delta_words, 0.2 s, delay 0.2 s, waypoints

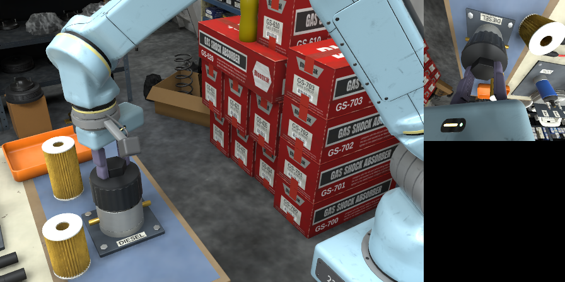R -171 391 555, 0 100 0, -59 0 -80, 35. Base. Camera 524, 0 52 85, 100 0 0

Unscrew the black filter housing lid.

R right 16 up 3 near 3 ccw 51 close 35 B500500500
